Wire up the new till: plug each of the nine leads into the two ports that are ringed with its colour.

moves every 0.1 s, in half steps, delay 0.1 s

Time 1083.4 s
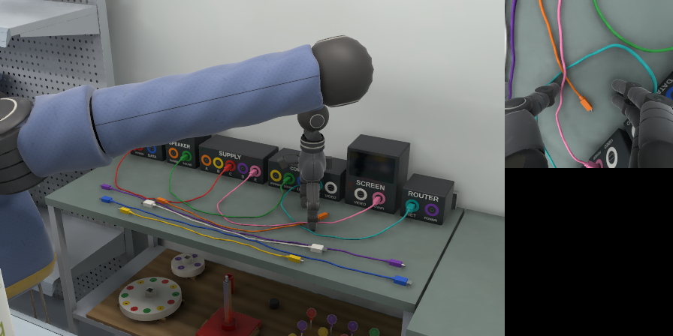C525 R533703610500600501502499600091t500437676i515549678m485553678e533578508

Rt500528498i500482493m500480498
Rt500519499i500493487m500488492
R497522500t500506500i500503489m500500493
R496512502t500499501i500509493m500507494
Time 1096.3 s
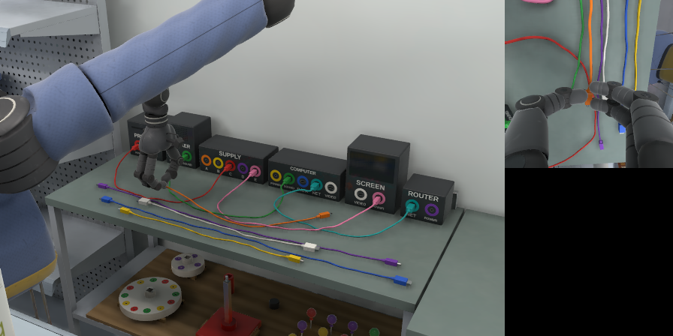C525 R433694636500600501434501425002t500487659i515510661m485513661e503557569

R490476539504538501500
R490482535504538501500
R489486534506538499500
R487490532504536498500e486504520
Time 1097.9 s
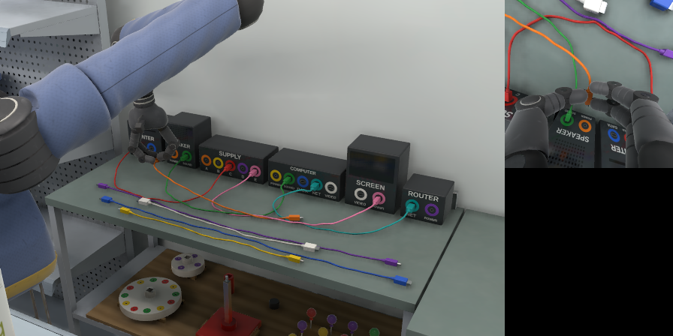C525 R426691667511599507403509524002t500487659i515510662m485513661e488562589

R490522564502534497500e437498551
R492524560502530497500
R495518538502518497500
hold
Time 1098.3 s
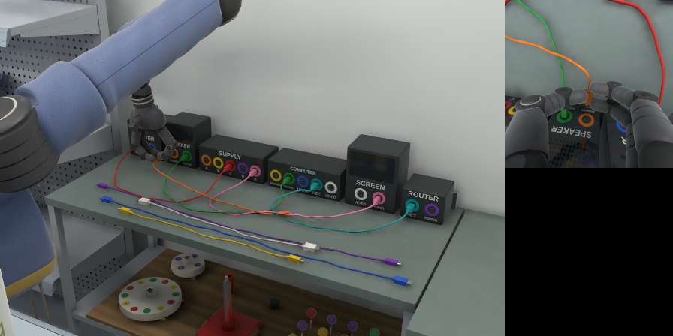C525 R425696679514599505412510546002t500487659i515510662m485513661e476563599

R500496500503500500500
hold
hold
hold
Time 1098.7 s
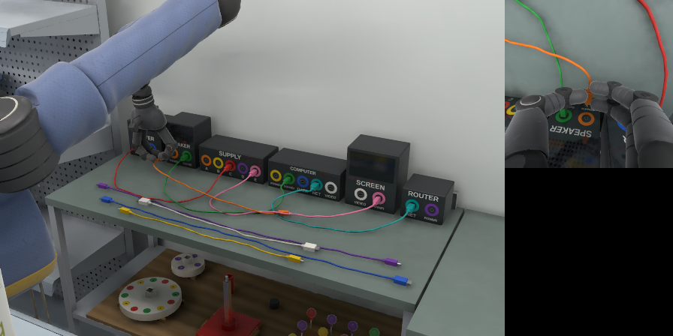C525 R425696679514599506412510547002t500487659i515510662m485513661e475564600

R502498511501500498500
R510498521504500498500
R512498525504500498500
R513496524504500498500
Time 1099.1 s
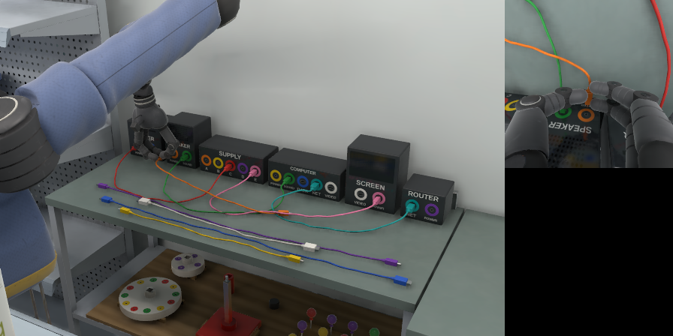C525 R427696683515599507412510547002t500487659i515510662m485513661e475564600

R508496520504498498500
R506498516
R505502511
R503504507501500498500
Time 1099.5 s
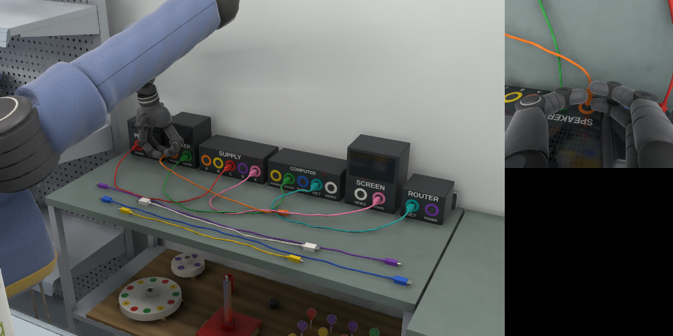C525 R429696687516598509412510546002t500487659i515510662m485513661e474564601

R503506507
R500506507
R501504506
R500504503
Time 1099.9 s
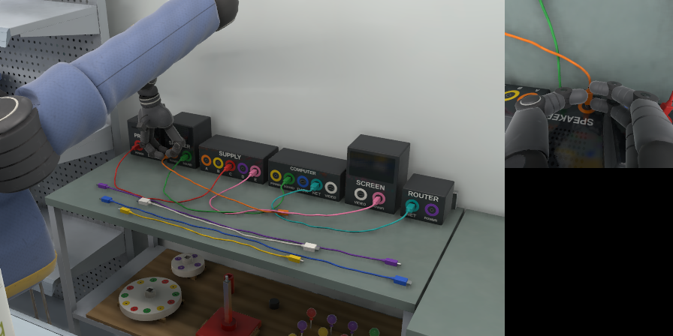C525 R430697688517598510412510547002t500487659i515510662m485513661e474566601

R503504502
hold
R499502504
R495502507
